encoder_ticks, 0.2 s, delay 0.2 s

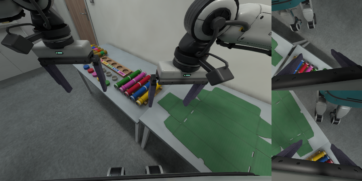R joints 105 40 -84 121 -72 97 -97, 348 -135 177, 0 0 -100, 0 100 0, 128. L joints 116 44 -94 109 -68 97 -114, 402 181 213, 0 0 -100, 0 100 0, 128. Torso joints 279. Base. Camera 150 -2 467, 68 -2 -74, -3 -100 0
3246,2506,1092,3424,1233,3156,939,128,3366,2552,983,3290,1277,3157,748,128,279,0,0,2048

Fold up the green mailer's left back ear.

3246,2508,1093,3425,1233,3156,938,128,3366,2551,983,3290,1277,3156,750,128,279,1,0,1897
